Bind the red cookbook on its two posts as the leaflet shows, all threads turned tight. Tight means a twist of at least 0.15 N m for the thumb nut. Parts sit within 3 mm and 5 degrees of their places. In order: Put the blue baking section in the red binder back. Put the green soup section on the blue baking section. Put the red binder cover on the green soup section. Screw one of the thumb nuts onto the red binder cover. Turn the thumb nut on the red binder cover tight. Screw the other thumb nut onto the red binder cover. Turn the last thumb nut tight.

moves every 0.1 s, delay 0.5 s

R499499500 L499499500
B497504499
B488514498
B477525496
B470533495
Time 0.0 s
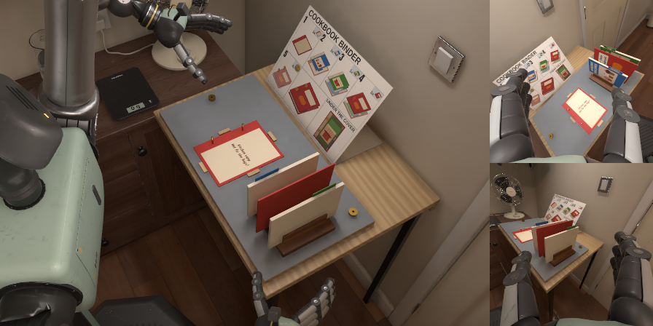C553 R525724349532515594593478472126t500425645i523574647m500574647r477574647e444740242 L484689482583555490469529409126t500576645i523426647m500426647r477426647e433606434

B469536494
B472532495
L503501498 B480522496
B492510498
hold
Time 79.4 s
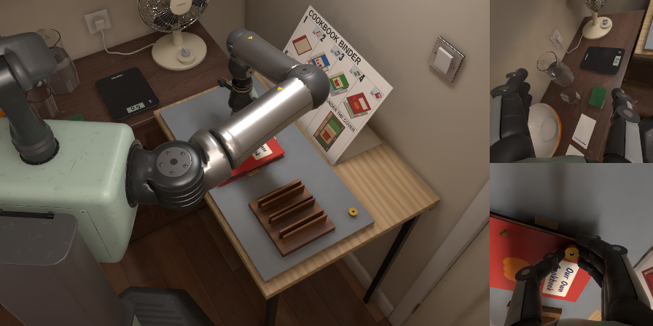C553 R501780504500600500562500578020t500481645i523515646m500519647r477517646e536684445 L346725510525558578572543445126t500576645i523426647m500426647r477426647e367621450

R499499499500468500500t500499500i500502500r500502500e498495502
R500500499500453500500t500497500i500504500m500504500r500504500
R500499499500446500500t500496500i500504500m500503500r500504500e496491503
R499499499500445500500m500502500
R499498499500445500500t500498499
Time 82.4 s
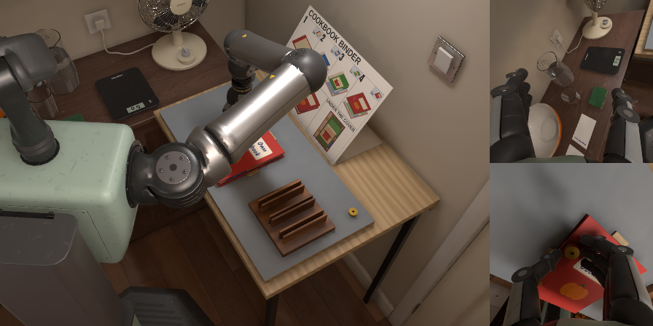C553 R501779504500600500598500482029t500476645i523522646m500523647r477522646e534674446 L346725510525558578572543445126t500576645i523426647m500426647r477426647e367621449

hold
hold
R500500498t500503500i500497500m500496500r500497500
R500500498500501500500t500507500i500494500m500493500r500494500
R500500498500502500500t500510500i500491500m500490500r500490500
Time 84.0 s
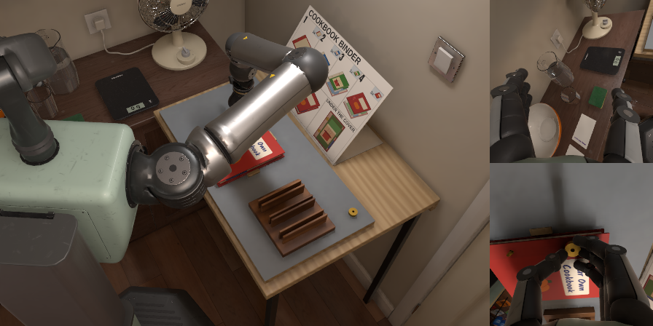C553 R501780502500600500591500542015t500486643i523511644m500518646r477508643e534673445 L346725510525558578572543445126t500576645i523426647m500426647r477426647e367621449

R499500500500553500500
R499500499500553500500t500518492i500490496
R500501499499553500500t500516492m500482494r500499500
R500502500499554500500e497506504
R500503500499554500500
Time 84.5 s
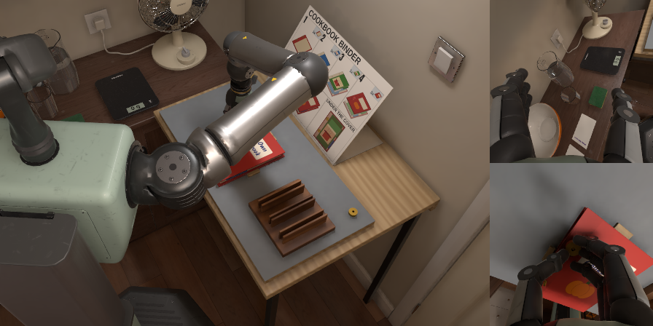C553 R499780503500600500588500453013t500488642i523512645m500519647r477503642e535676445 L346725510525558578572543445126t500576645i523426647m500426647r477426647e367621449

R500503499499553500500e497501504
R500503499499553500500
R500503498499553500500t500516492i500493497m500484494e497504504
R500503498499553500500t500515492i500494497r500501500e496499504
R501503497499553501500m500485494
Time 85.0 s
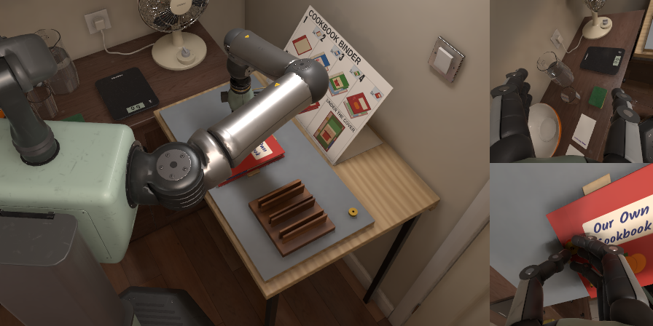C553 R499779505500600501507501400008t500491641i523509645m500517647r477503642e535681445 L346725510525558578572543445126t500576645i523426647m500426647r477426647e367621449

R500503497499553501500t500515493e500505501
R500503496499553501500e497500503
R500503496499553501500e497499503
R499503496499553501500e500505501
R499503496499554501500e500506501
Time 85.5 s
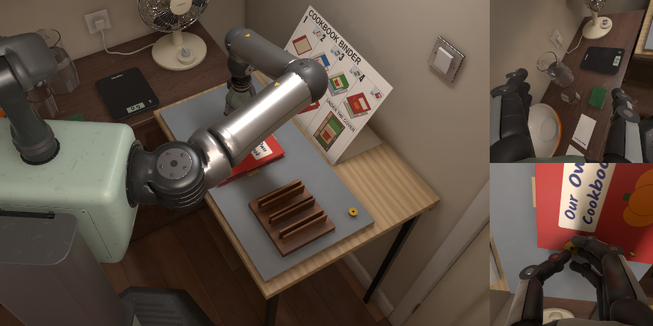C553 R500779506500600501420501439008t500491641i523509645m500517647r477502642e535680446 L347725511525558578572543445126t500576645i523426647m500426647r477426647e367621449

R498503495499553501500e500500500
R498503495500553501500e500502500
R497503496500553501500e502507499
R497503496500554502500e501501499
R497502497501551501500e501501499
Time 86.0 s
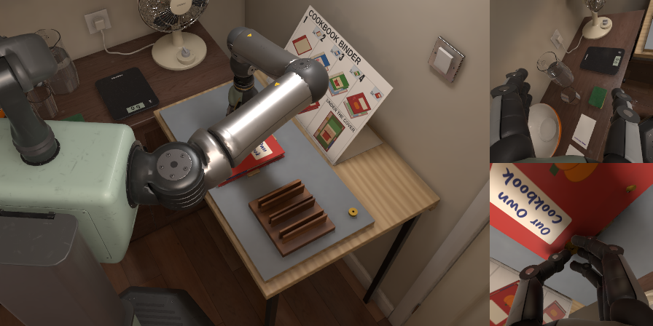C553 R502779506501600501406500534008t500491642i523509645m500517647r477503642e535681445 L347725510525558578572543445126t500576645i523426647m500426647r477426647e367621449

R497503498501532500500
R498503500500512501500
Rt500512494i500497499r500500501
hold
Rt500511495i500498499r500501501
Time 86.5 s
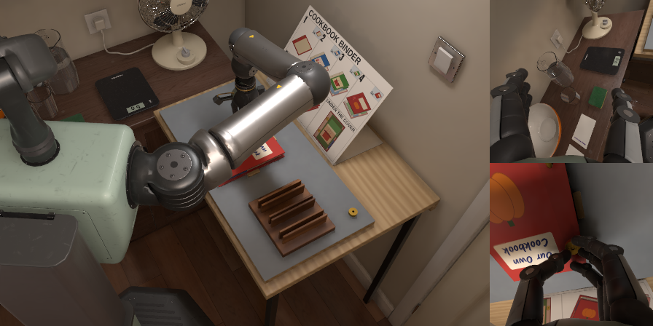C553 R503779504500600500477500597010t500491641i523508644m500519648r477503642e536681444 L347725510525558578572543445126t500576645i523426647m500426647r477426647e367621449

Rm500483495
Rt500510495i500499499m500484495
Rr500501500
hold
Rt500509496i500500499r500501500
Rt500503498i500504500m500489496r500505501
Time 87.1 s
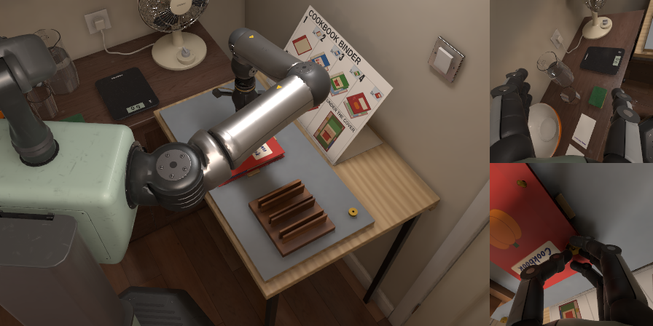C553 R503779503500600499505501600009t500493641i523506644m500520648r477504643e536681444 L346725510525558578572543445126t500576645i523426647m500426647r477426647e367621449

Rt500490502i500513502m500499498r500515503
Rt500479504i500518503m500507499r500521504
Rt500477505m500509500r500519503
Rt500476505i500516502m500509500
Rt500479503i500508500m500504500
Rt500494501i500505500
Rt500501500
R499498499
hold
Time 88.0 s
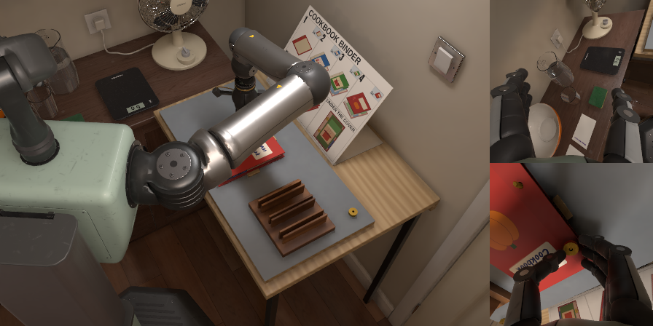C553 R502780504500600499505501600030t500478644i523522646m500526647r477525647e536682444 L346725511525558577572543445126t500576645i523426647m500426647r477426647e367621449

R499498499
R499497499
R499490499t500501500
R500484499501497500500e498487500
R502485500501485500500e497481500
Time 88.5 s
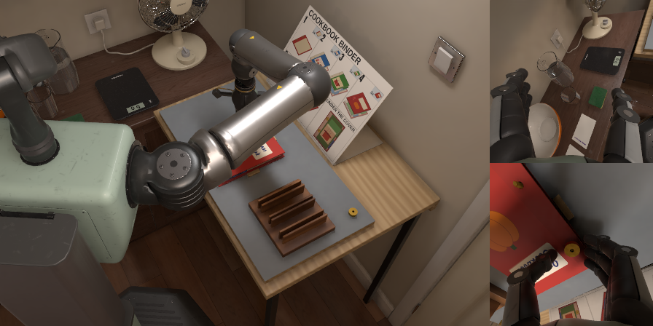C553 R502780504500600500505500600041t500469645i523528646m500528647r477528647e537682444 L346725510525558578572543445126t500576645i523426647m500426647r477426647e367621449

R505490500500471500500e497487501
R509496500500461500500e498491500
R511499500500455500500e499495500
R512499500500451499500e500500500
R512499500500451499500e500499500
R512498500500451500500e499496500
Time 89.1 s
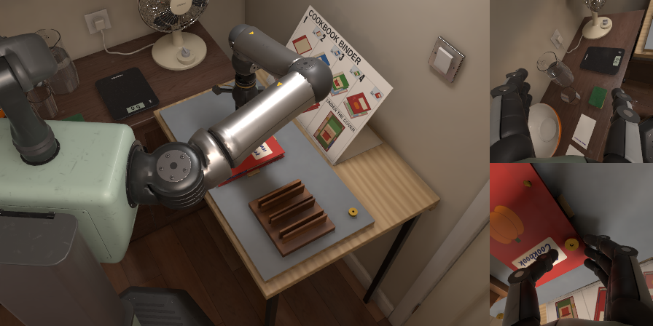C553 R503775504500600501495499600040t500470645i523528646m500528647r477528647e537677443 L346725510525558578572543445126t500576645i523426647m500426647r477426647e367621449

R513495500500451500500e499492499
R513494500500451500500e499490498
R514494500500450500500e499494499
R514495501500451500500
R514495501501451500500e502501498
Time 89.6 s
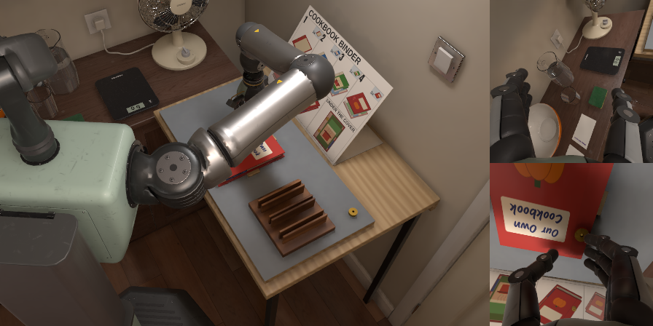C553 R509774505500600500422500563040t500470645i523528646m500528647r477528647e537674442 L346725510525558578572543445126t500576645i523426647m500426647r477426647e367621449

R513494500501451500500e502501498
R513495499500451499500
R513494500500452499500e499499501
R512494501500455500500e500501500
R509496500500466500500
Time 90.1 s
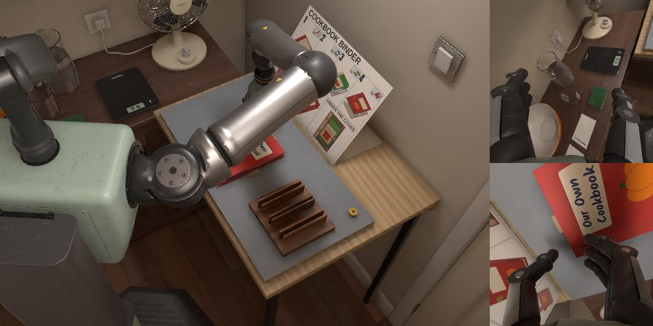C553 R517772505499600499403499475040t500470645i523528646m500528647r477528647e538671440 L346725510525558578572543445126t500576645i523426647m500426647r477426647e367621449

R506497499500478499500
R502497499501489500500
hold
hold
hold
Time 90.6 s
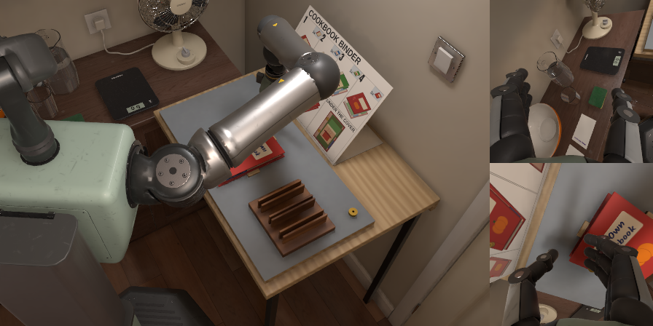C553 R525769506500600499460499408040t500470645i523528646m500528647r477528647e539670438 L346725510525558578572543445126t500576645i523426647m500426647r477426647e367621449

hold
B500500494
B500500481
B500500466
R500500499500500500500 B500500454
B500500444
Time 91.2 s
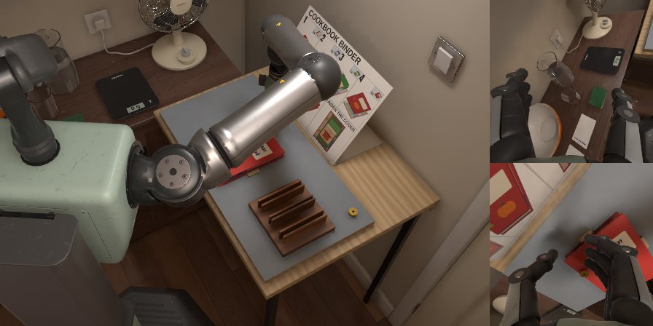C553 R527768506500600500480500402040t500470645i523528646m500528647r477528647e539670437 L346725510525558578572543445126t500576645i523426647m500426647r477426647e367621449

B500500435
B500500429
B500500427
B500500429
B500500434
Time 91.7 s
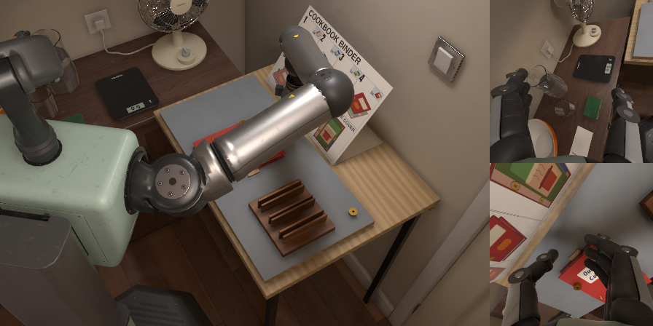C553 R540769492500600500469500405040t500470645i523528646m500528647r477528647e544670425 L362725517533558574565543437126t500576645i523426647m500426647r477426647e374621453

B500500442
B500500452
B500500465
B500500478
hold
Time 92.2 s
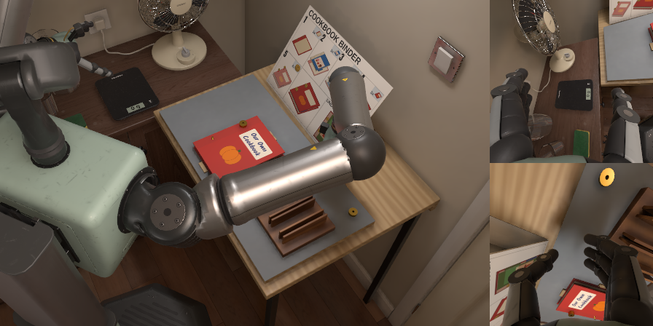C553 R567769453500600500445500417040t500470645i523528646m500528647r477528647e553670388 L401725524552558563546543422126t500576645i523426647m500426647r477426647e396621459

hold
hold
hold
hold
R499507499t500501500m500499500r500499500
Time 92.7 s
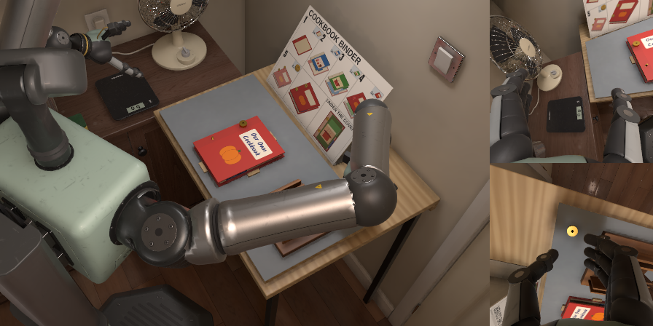C553 R576769430500600500434500425040t500470645i523528646m500528647r477528647e553670365 L422725524560558555535543417126t500576645i523426647m500426647r477426647e409621460

R498517499t500505500i500496500m500496500r500495500e502512504
R498526498i500495500m500495500e504521502
R498531498t500502500i500499500m500499500r500499500e504525502
R498528498t500507498i500497499m500496499r500497499e503523502
R498521499t500502500i500499500m500499500r500499500e501515505
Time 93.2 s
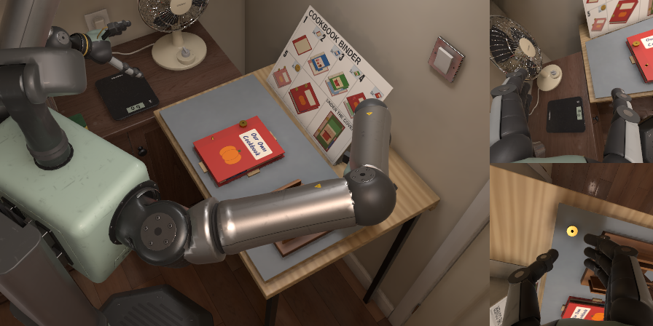C553 R576769431500600500434500425040t500470645i523528646m500528647r477528647e553670365 L422725524560558555535543417126t500576645i523426647m500426647r477426647e409621460

R498514499t500504499i500498500m500498500r500497500
R499509499t500499500r500500501
R499505500
Rr500501500
hold
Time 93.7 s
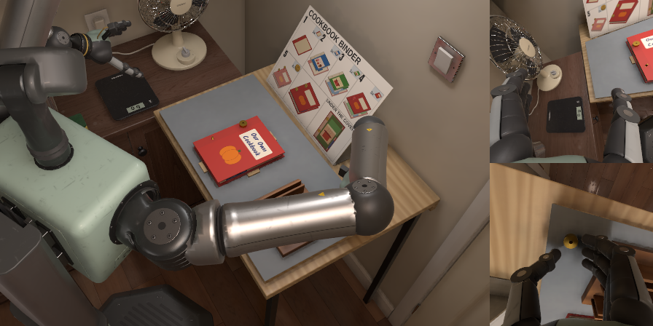C553 R575784430499600500434499425030t500475645i523524646m500524646r477524646e554680366 L422725524560558555535543417126t500576645i523426647m500426647r477426647e409621460

hold
R499500500t500502500i500497500m500497500r500497500
R499498500t500503500i500496500m500496500r500496500
R499497500m500495500
Rt500504500i500496500m500495500r500495500
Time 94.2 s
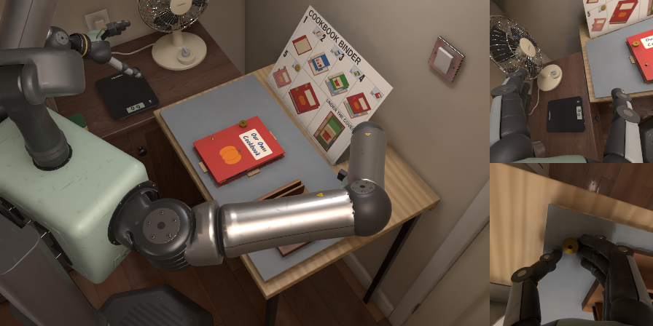C553 R575787430499600500434500425029t500476644i523523646m500523646r477522646e555682367 L422725524560558555535543417126t500576645i523426647m500426647r477426647e409621460

Ri500496500m500495500r500496500
Rt500503500i500496500m500495500r500496500
Rt500503500i500496500m500495500r500495500
R499499499t500503500i500496500m500495500
Rt500503501i500496500m500495500r500495500
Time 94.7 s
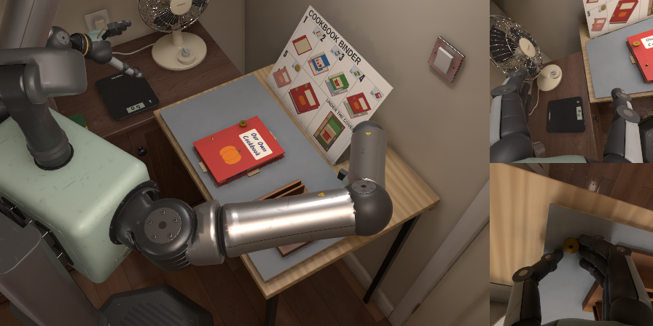C553 R575787430500600500434500425023t500478644i523520646m500519646r477519646e555682367 L422725524560558555535543417126t500576645i523426647m500426647r477426647e409621460

Rt500503501i500496500
Rt500501500i500499500m500499500r500500499
Rt500503498i500499499m500499499r500500499
R499498500
R499493500t500505498i500496499m500497499r500498500
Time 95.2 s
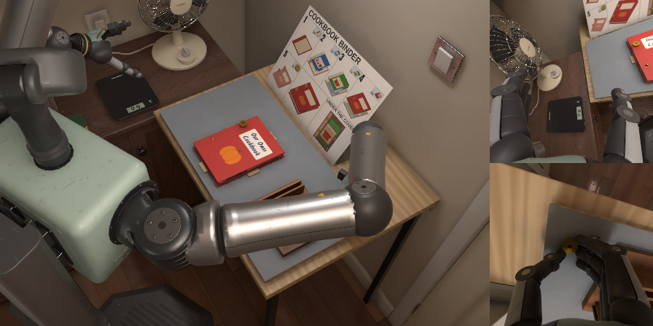C553 R575786430500600500434500425013t500482644i523515646m500513647r477513646e555682366 L422725524560558555535543417126t500576645i523426647m500426647r477426647e409621460

R498486500
R497479500500499499500m500496499r500498500
R495473501500496500500m500497499
R485472508500484500500
R473474516500471500500
